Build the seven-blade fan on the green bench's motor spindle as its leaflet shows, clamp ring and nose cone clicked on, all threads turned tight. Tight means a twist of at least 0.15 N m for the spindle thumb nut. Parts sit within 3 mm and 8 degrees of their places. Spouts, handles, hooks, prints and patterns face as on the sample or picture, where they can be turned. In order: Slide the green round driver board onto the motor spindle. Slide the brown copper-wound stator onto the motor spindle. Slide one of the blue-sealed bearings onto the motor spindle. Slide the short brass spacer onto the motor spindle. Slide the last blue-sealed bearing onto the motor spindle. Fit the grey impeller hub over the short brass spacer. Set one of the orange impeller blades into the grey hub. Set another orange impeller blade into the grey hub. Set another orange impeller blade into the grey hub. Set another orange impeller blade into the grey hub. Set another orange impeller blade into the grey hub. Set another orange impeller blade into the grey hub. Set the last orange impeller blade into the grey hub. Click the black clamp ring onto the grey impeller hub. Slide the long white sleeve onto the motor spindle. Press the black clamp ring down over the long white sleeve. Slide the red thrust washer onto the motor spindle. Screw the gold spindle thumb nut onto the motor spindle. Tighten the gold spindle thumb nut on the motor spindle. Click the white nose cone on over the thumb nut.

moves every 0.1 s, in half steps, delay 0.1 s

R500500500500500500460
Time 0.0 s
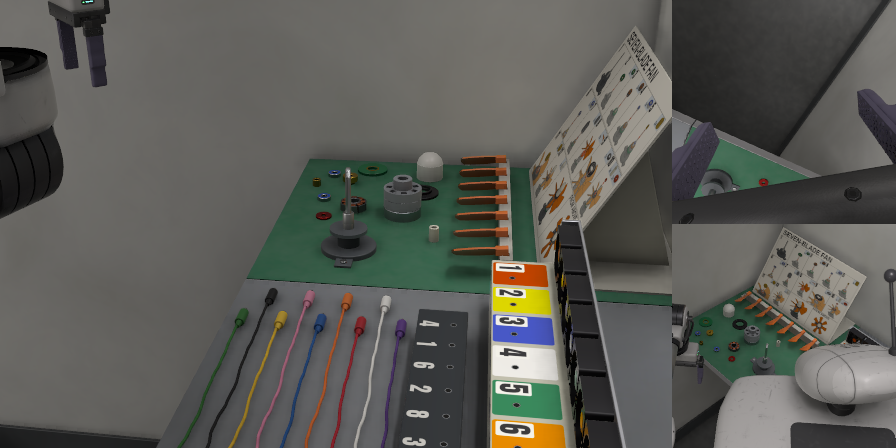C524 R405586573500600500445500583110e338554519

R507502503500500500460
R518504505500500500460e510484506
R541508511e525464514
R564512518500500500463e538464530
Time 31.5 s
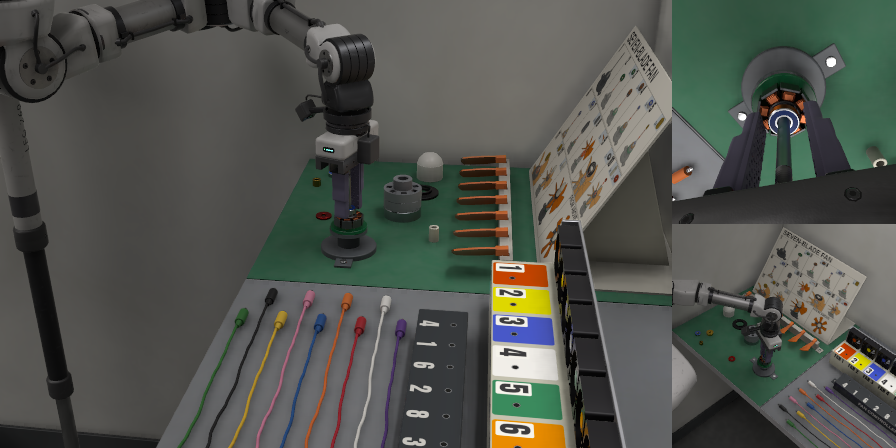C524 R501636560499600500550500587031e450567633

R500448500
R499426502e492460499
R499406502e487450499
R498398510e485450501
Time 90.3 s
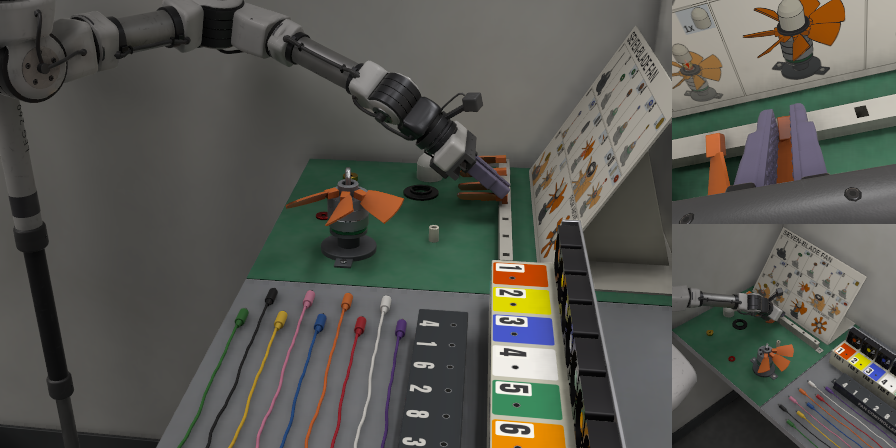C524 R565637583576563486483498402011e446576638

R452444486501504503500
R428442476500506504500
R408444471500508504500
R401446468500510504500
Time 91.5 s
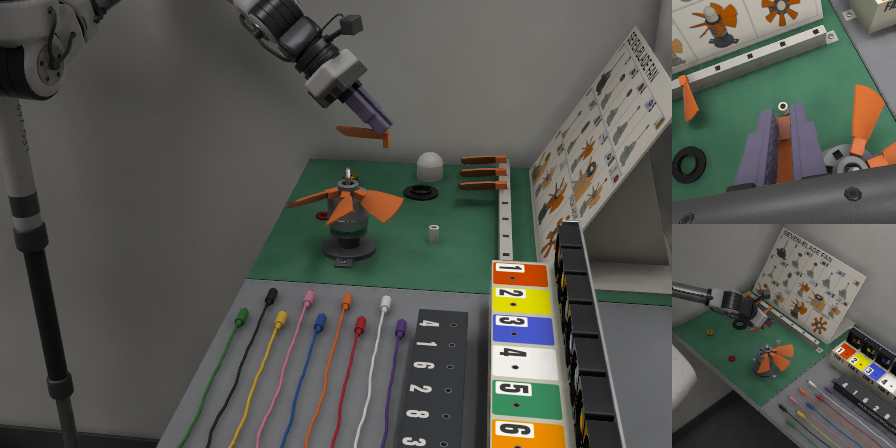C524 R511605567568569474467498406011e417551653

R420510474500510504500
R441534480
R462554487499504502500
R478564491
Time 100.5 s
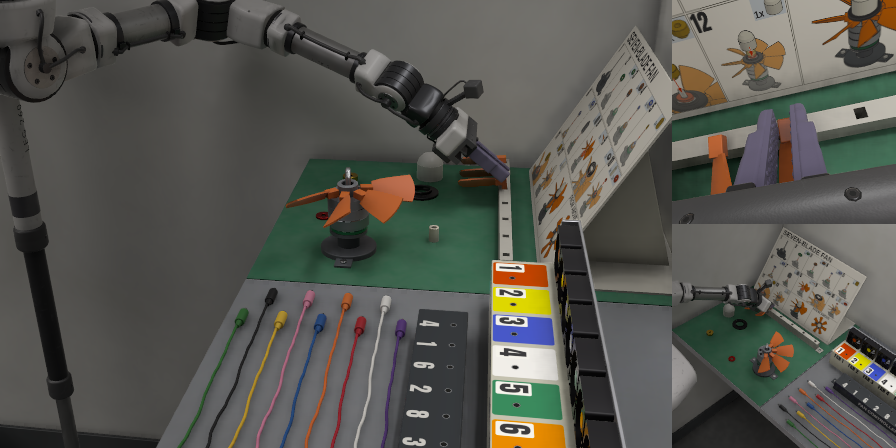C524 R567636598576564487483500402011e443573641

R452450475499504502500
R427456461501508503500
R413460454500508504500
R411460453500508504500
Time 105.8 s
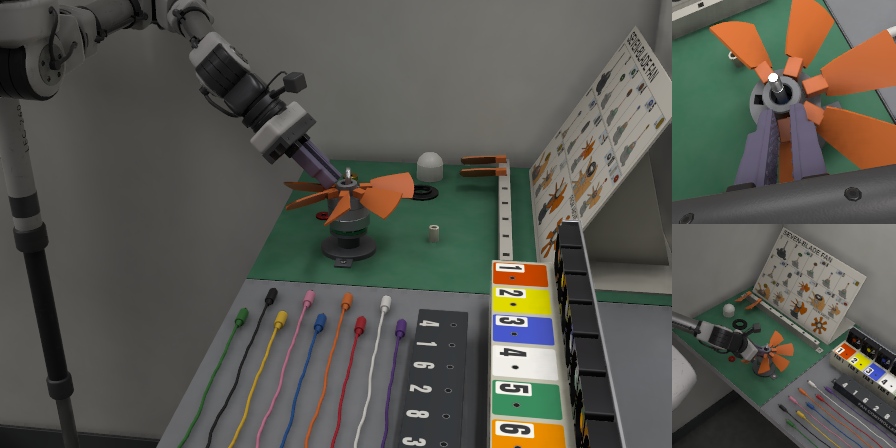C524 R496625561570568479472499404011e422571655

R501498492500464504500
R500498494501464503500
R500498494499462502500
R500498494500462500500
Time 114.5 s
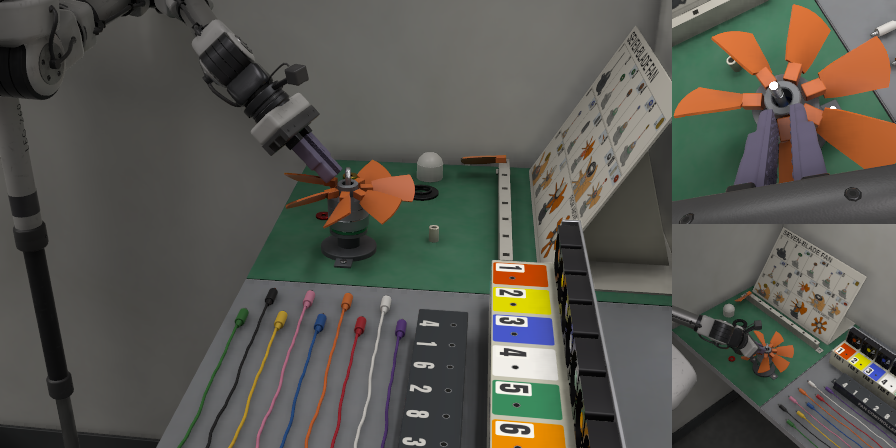C524 R496622562567569472461500408011e416565657

R499502502498500499500
hold
hold
hold
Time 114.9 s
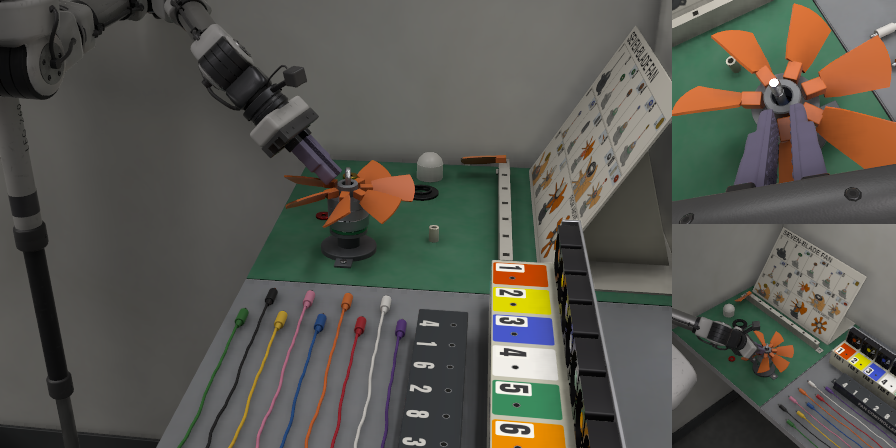C524 R496623562568568471461499408011e416566657

R500504500498500499500
R499510502496502499500
R500518500496502499500
R500522500
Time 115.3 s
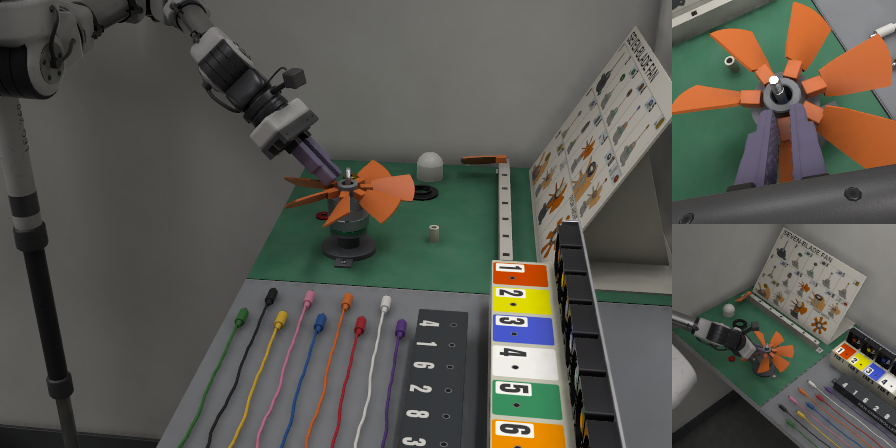C524 R496624562568567469460498408011e415568658

R502522501
R503526499499500502500
R503528499
hold
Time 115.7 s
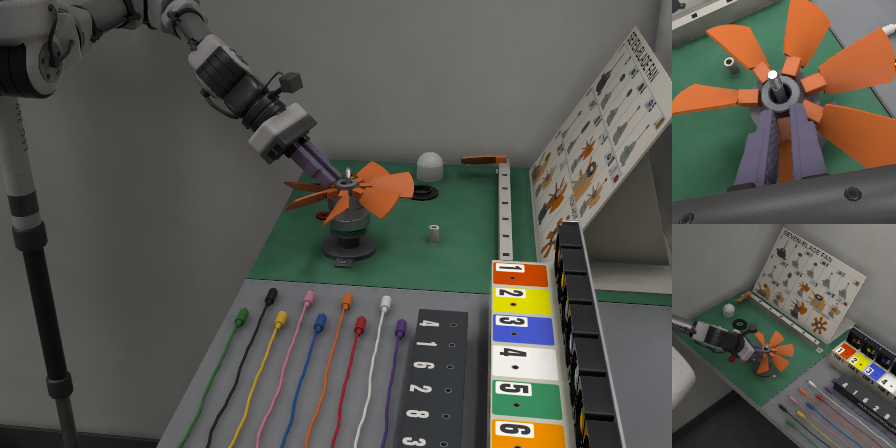C524 R496625562570564468460498408011e414571659

hold
R503516499
R503506499
R503500499501496509500
R501498496502488507500
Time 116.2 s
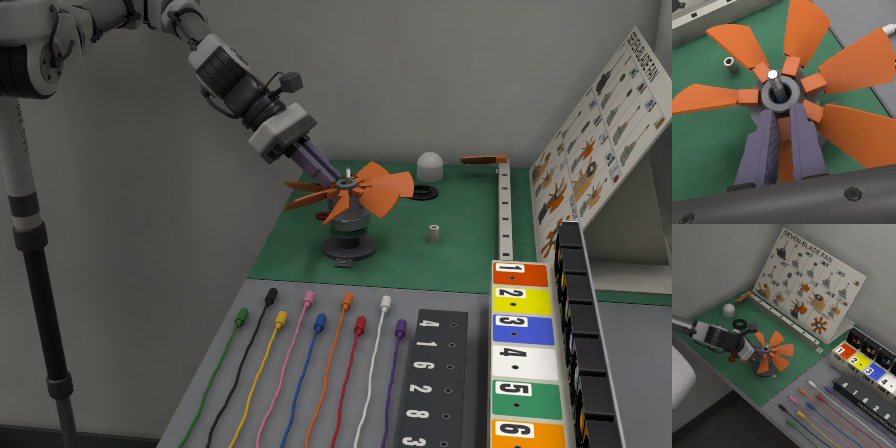C524 R496625562569566469460498408011e414569658

R502498494502478505500
R501498492502470505500
R501498492502464505500
R499498491500460504500
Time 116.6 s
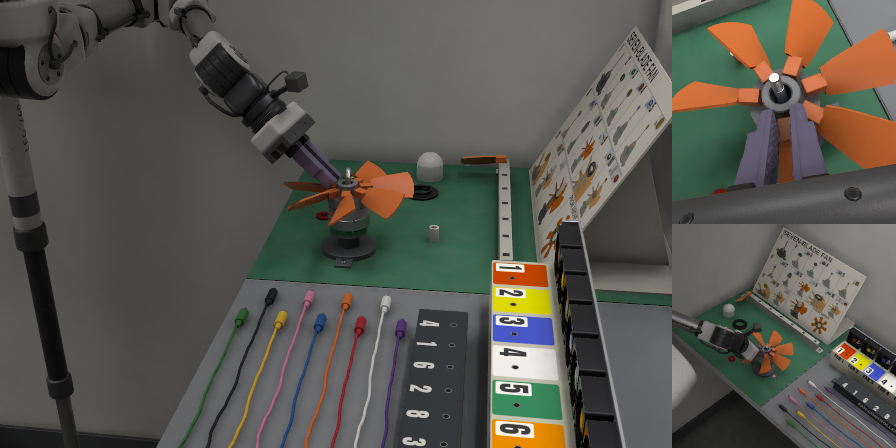C524 R496625561570569481476498403011e424570654

R501498492499458502500
R501498492499458502500
R501498492500460500500
R501500492500460500500
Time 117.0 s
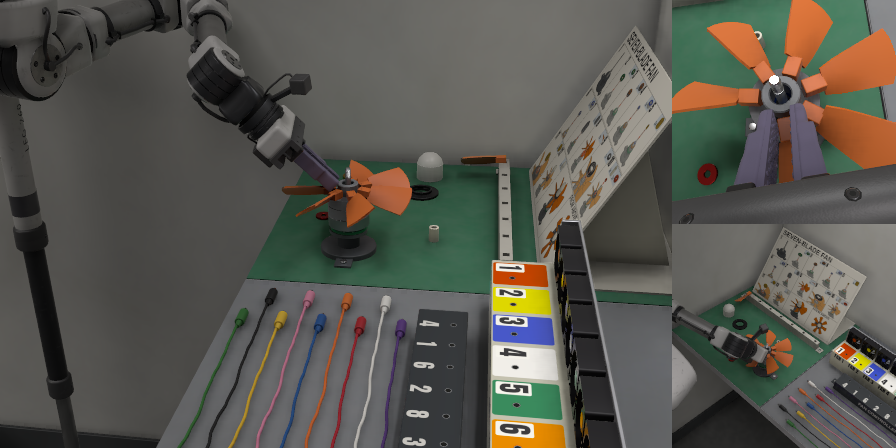C524 R496624560570571502505498400011e438571645

R501500492500458500500
R501500492500458500500
R501500492500462500500e554488437
R502500494500466500500e542470446
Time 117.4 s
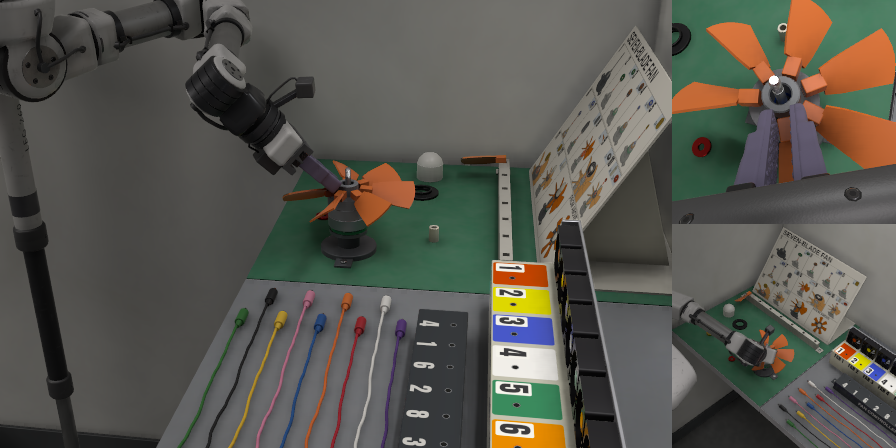C524 R496625558567571522533498406011e450571633

R501498496500474500500e529466458
R501498496500484500510e518472470
R501500498500492500503
R500498500
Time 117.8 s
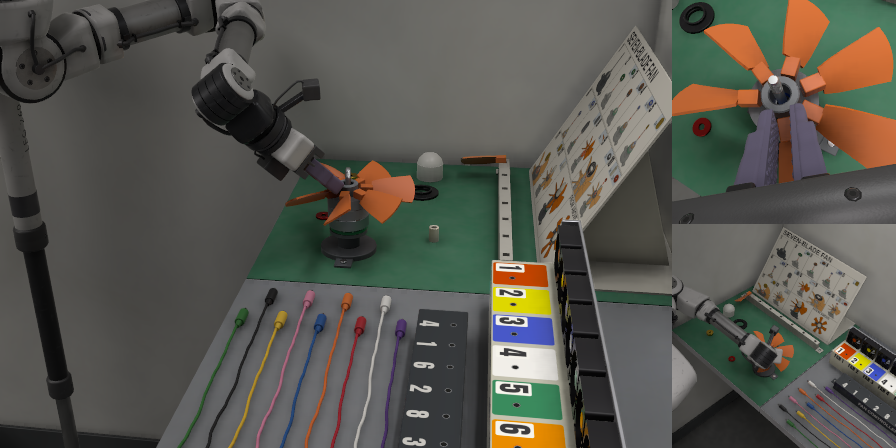C524 R497625558562571532548498412011e455566627

R500490500e498486499
R500480500e494466498
R500462500e489446496
R500450500e485448499
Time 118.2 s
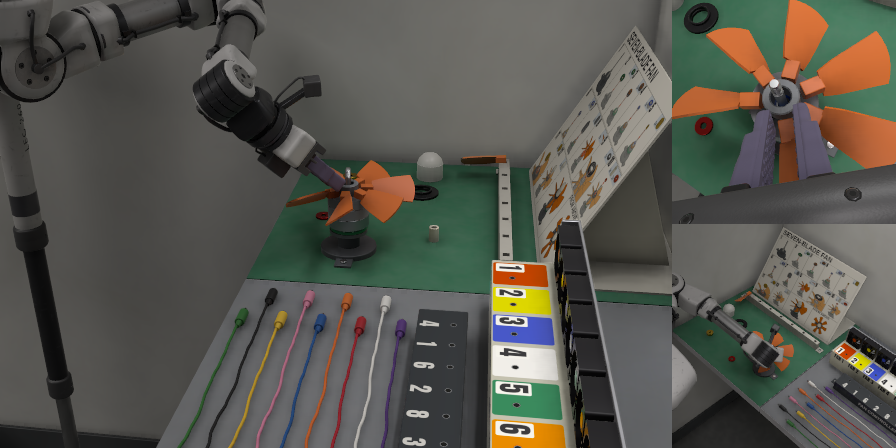C524 R497622558562571533548498412014e454560626

R500452500
R500468500
R500486500
hold
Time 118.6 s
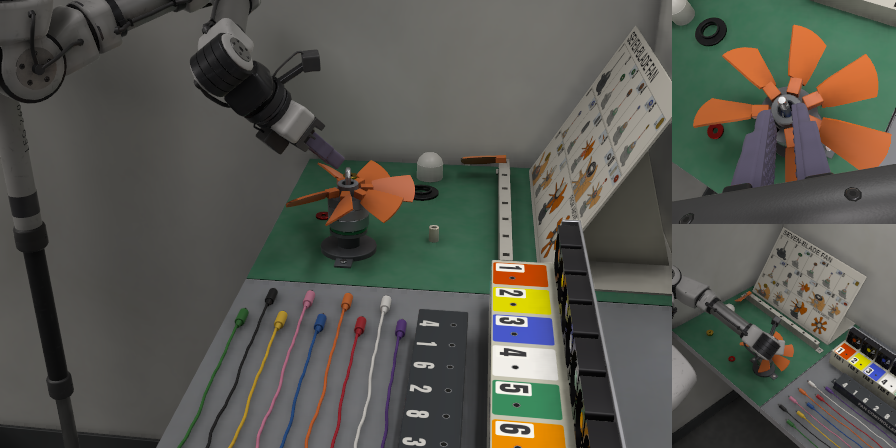C524 R497614558562571533548498412014e452555626

hold
R507498503501504498512
R519496507504510495500
R534494511505518491500
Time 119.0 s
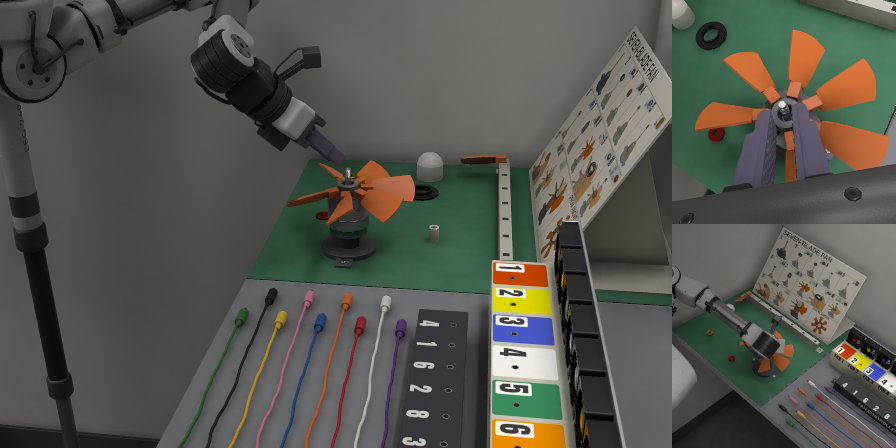C524 R498613558564570532546499411014e451554627

R548494514506526490500
R560492517506532485500
R566490519505536482500
R567490520505538482500
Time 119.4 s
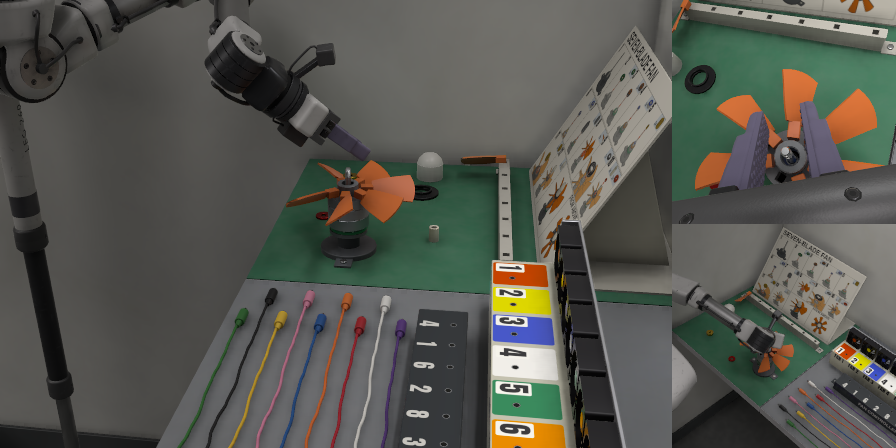C524 R510612561576562520526499404026e445554635

R567490521505538482500
R567490521503536482500
R567490520501536481500
R567492520500538483500
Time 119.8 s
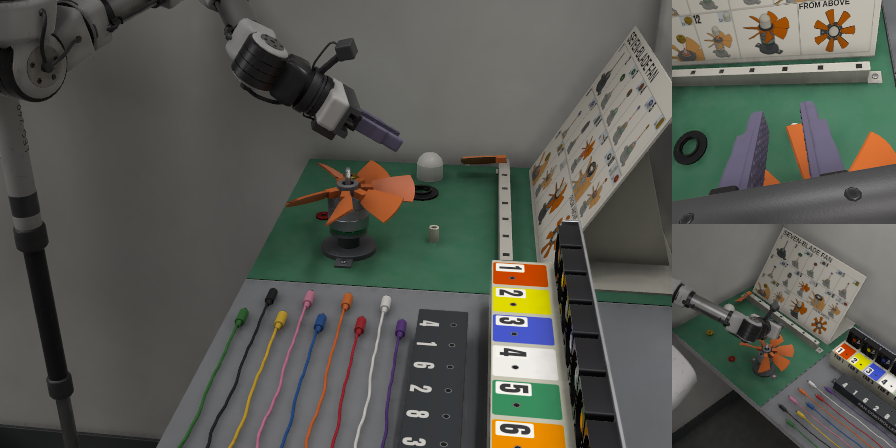C524 R523610565585552500501499400026e436557644

R567492520498538482500
R569490522496536481500
R572492525496536481500
R580496537496536483500
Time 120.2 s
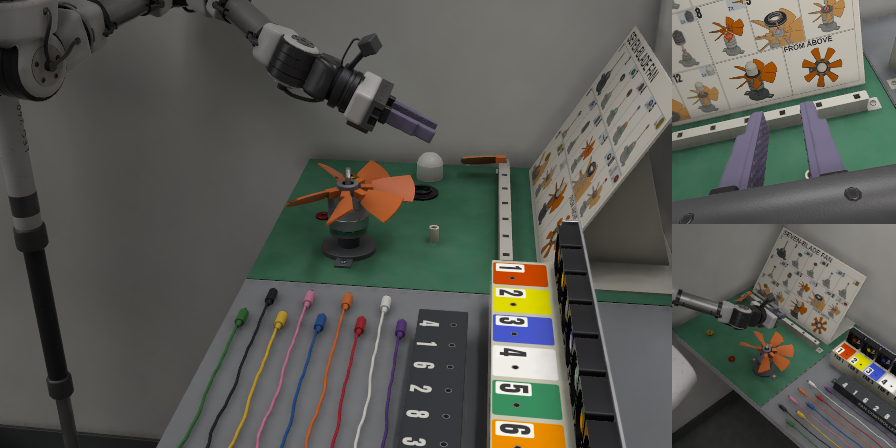C524 R537608569588541478476499403026e429563650

R585500552495534485500
R582508572494526487500
R575516584497518490500
R569522593
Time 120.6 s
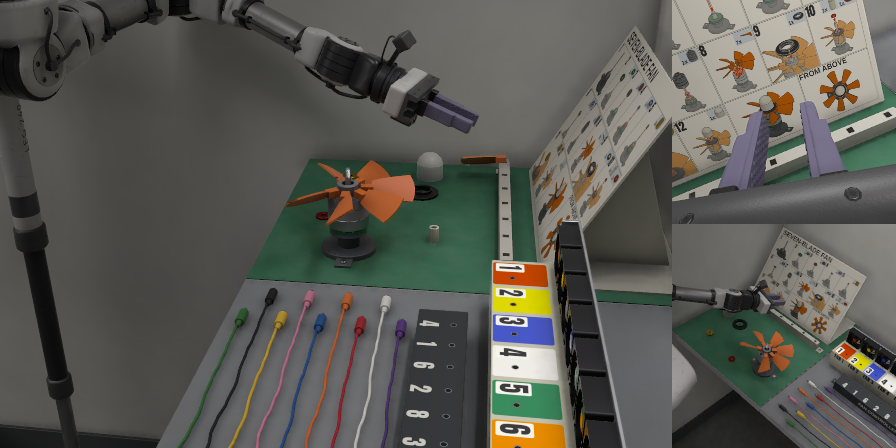C524 R553609582586532460458500409026e429567651

R564526595500502500500
R554530598500496504500
R545538601503490510500
R532544600508484518500
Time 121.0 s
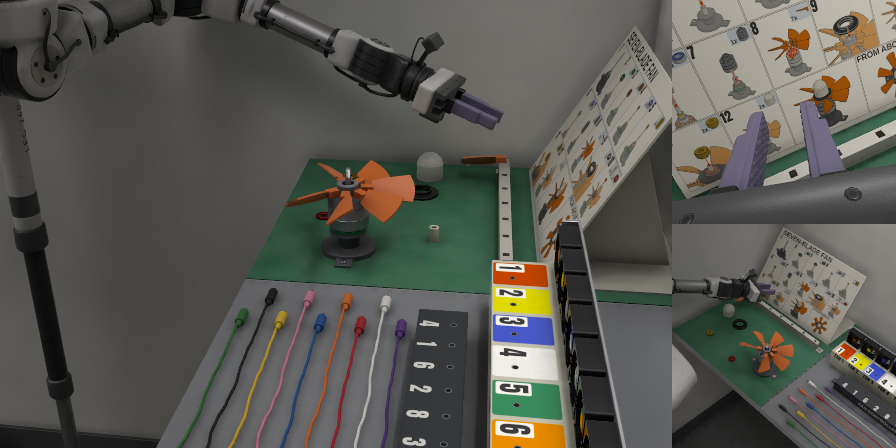C524 R565616602585535461459499409026e433565647

R522550599510480525500
R514550591510478530500
R506552584509476531500
R503550576508476529500
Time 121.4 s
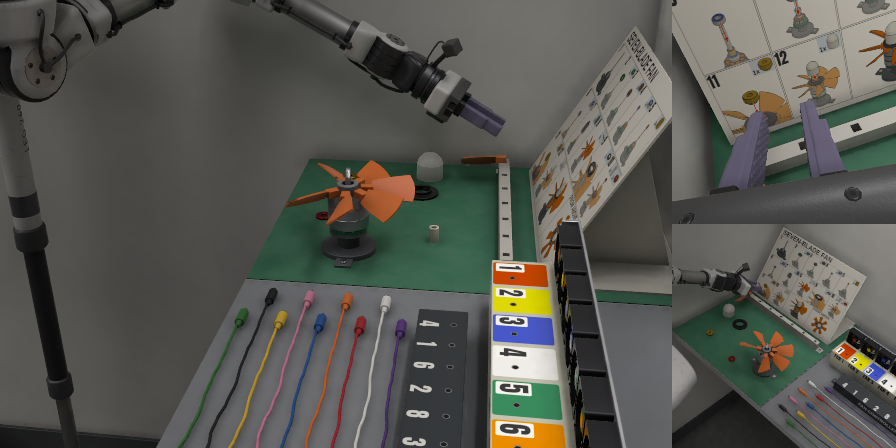C524 R568627621581553476472498404026e442552637

R500552566508478524500
R501546543504486517500
R501538520503494510500e515514489
R500522504e504514501
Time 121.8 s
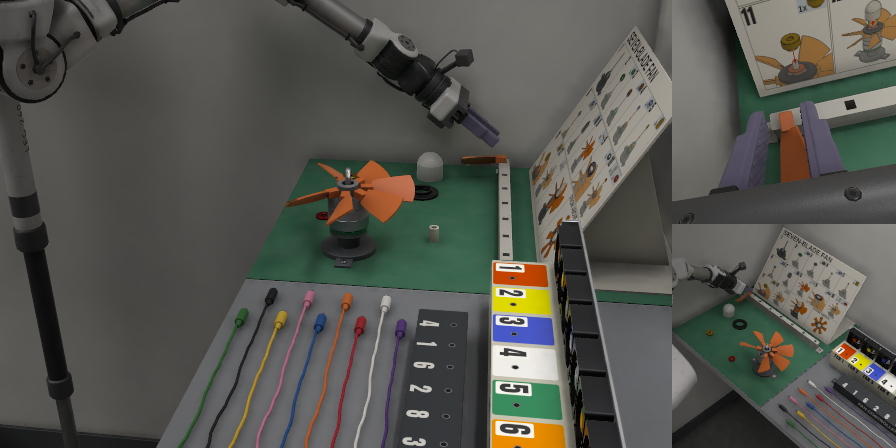C524 R568636631576564486483499402026e448550629

R497510501
hold
hold
hold
R507506498500498500494
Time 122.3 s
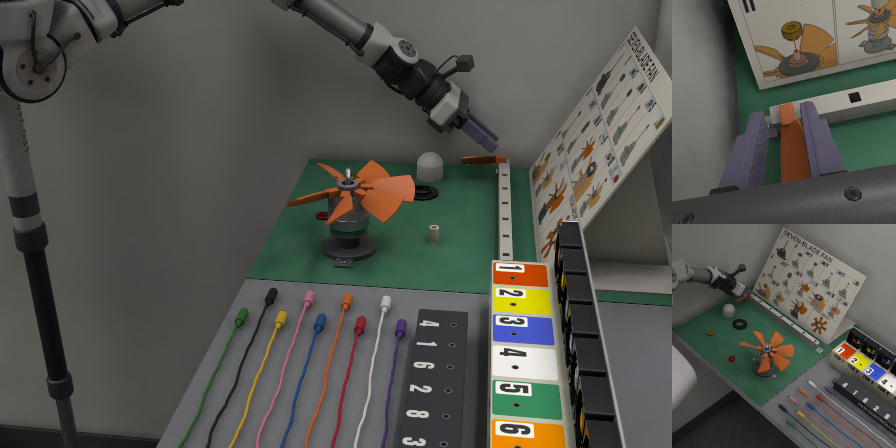C524 R568637631575564486483499401026e448551629

R512512496
R517516494
R516514498
R514512497
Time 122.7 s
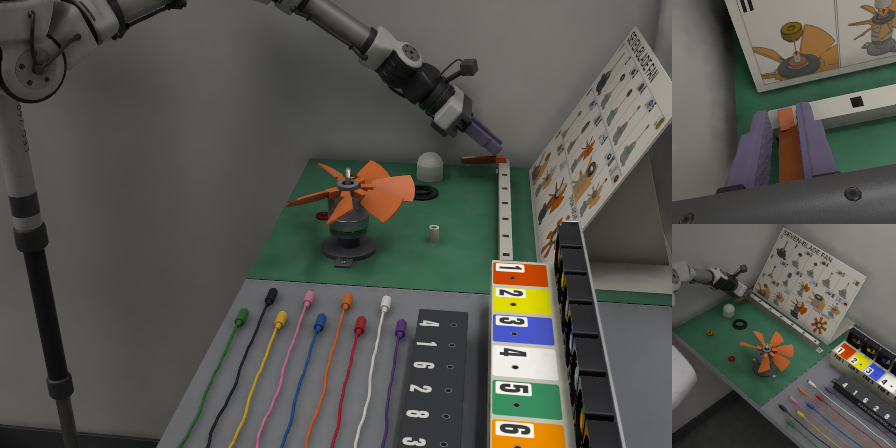C524 R571640630575564487484499401020e451554628

R510510497e506518502
R507504498
hold
hold
